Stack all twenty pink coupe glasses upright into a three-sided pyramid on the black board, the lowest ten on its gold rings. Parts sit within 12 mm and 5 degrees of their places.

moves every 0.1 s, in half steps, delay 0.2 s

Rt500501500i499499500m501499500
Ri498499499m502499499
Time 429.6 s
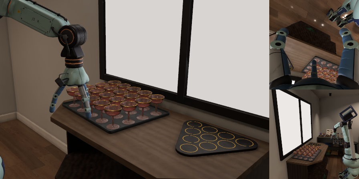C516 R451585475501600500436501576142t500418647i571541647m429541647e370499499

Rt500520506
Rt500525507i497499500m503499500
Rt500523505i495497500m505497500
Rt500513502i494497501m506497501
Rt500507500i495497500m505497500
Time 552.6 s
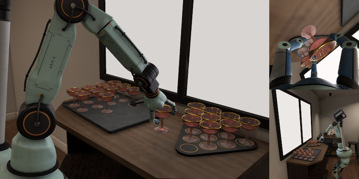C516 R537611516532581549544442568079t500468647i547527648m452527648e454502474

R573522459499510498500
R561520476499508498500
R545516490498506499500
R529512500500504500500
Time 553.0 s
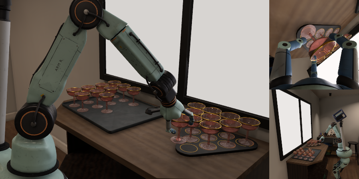C516 R551615506535581547548442566079t500468647i547527648m452527648e466507473

R515506505
R507500504501502498500
hold
hold
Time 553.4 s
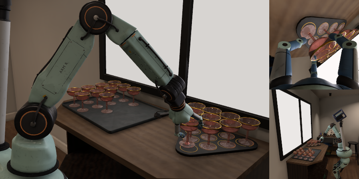C516 R557617506536582546550442564079t500468647i547527648m452527648e470509473

hold
hold
R501504502
R503510505
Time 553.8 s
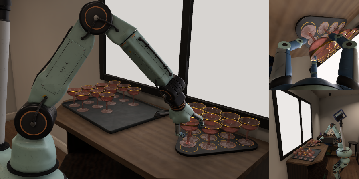C516 R557617506536581545550442564079t500468647i547527648m452527648e469509473

R504516507
R506520508
R507520506
R505518504
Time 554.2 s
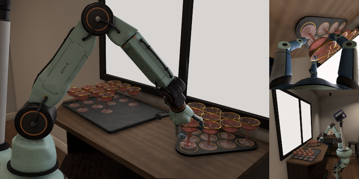C516 R558621508536581546550442564079t500468647i547527648m452527648e472511474

R503512503
R501506502
R500502500
hold
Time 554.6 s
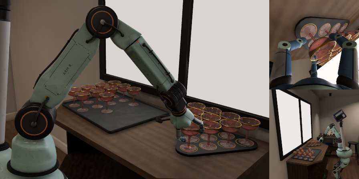C516 R559624509536581545550442564079t500468647i547527648m452527648e474512475

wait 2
Ri506504500m494504500
hold
Ri506504499m494504499
Ri506503499m494503499
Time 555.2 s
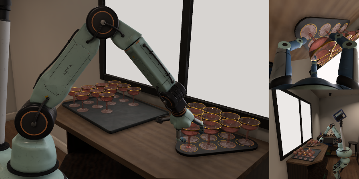C516 R559624509536581546550442564084t500468647i551529648m449530648e474512475

Ri506503499m495503499
hold
hold
hold
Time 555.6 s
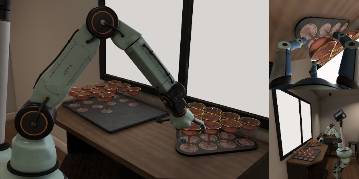C516 R559624509536581546550442564094t500468647i558533647m443533647e474512475

hold
R491496489m499500500
R482486478
R472464469
R466444467500498500500
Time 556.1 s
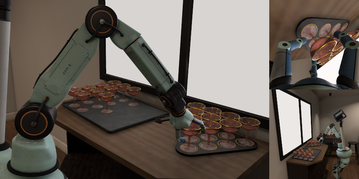C516 R557623506536581546550442564095t500468647i558533647m442533647e472511473

R455440489501494498500
R446450520502488499500
R437464550504484499500
R434476568505480497500
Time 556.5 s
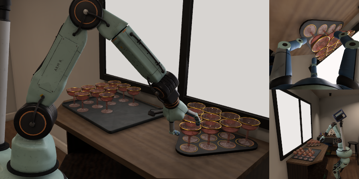C516 R547611504535580548546440566095t500468647i558533647m442533647e460504471

R433484578505478497500
R434488583504478499500
R435494585504478499500
R440498584504480499500
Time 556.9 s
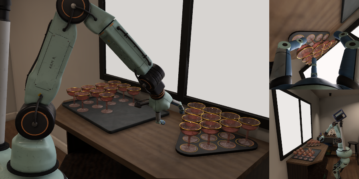C516 R532607521529578555535438570095t500468647i558533647m442533647e450500473

R441500587504480499500
R441500587504478499500
R439500586504478501500
R439498586504480501500
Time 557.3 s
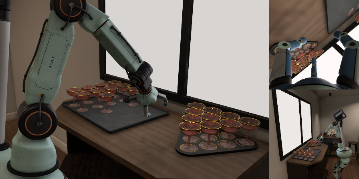C516 R519606540521576561523436573095t500468647i558533647m442533647e447500476

R439498588504480499500
R439498586504480499500
R439498586504478499500
R437500586504478499500
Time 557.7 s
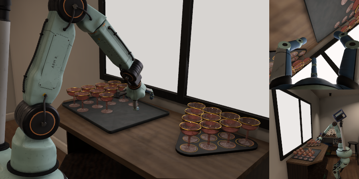C516 R503606562510575566510434574095t500468647i558533647m442533647e446501480

R437500586506480502500
R437498586506480502500
R439500586506480502500
R439502586504478501500
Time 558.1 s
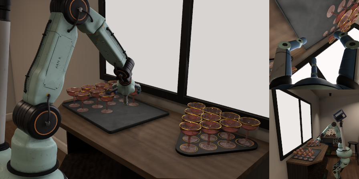C516 R490606579501573568500432573095t500468647i558533647m442533647e447503486

R440504589504478501500
R440506589504478501500
R446514584504480501500
R452520578504482501500
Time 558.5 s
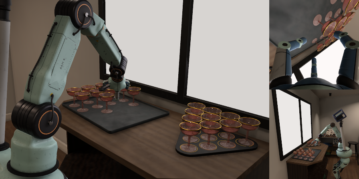C516 R476607598490572569489430571095t500468647i558533647m442533647e449507496

R468522557504488501500
R483520537502494501500
R493512517
R498506506
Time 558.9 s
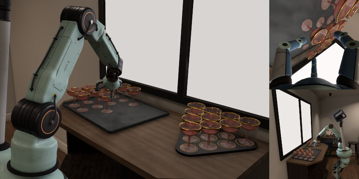C516 R468611611483571569483429568095t500468647i558533647m442533647e450513506

hold
hold
R500500500
hold
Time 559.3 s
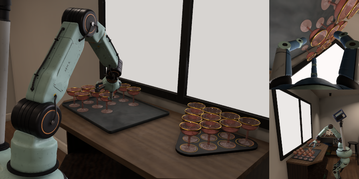C516 R468612612483570569483429568095t500468647i558533647m442533647e450514507

R499502502
R498510506
R497520512
R496534520
R495546526
R493548529
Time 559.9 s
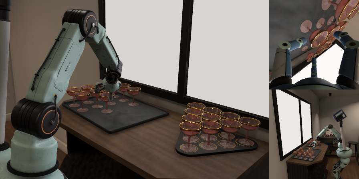C516 R468615613483570569483429568095t500468647i558533647m442533647e451516510

R493544531
R493530525
R494518519
R497510512
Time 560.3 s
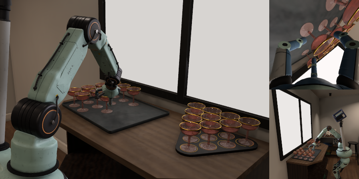C516 R466625621483570569483429568095t500468647i558533647m442533647e453523518

R500504508
hold
R500500500
hold
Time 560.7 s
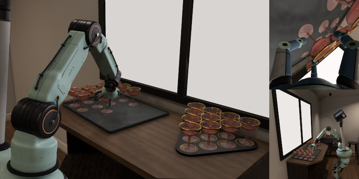C516 R466627622483570569483429568095t500468647i558533647m442533647e453524519

hold
Ri494497501m506497501
hold
Ri494497501m506497501
Ri494497501m506496501
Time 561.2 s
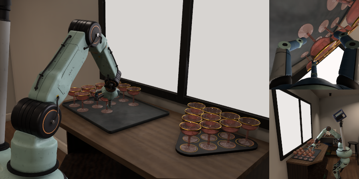C516 R466627622483570569483429568090t500468647i555531647m445531647e453524519

Ri495497500m505497500
Ri496497500m504497500
Ri496498500m503498500
Ri495497500m504498500
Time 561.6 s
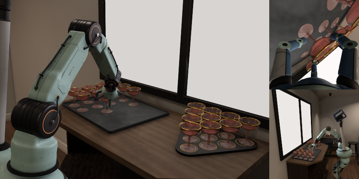C516 R466627622483570569483429568081t500468647i549528648m451528648e453524519

Ri493497500m505498500
Rm506498500
Ri493498500m507499500
Ri493499500m508499500
Ri492499500m508500500
R500494500
R500486500
R503472497
R509458492
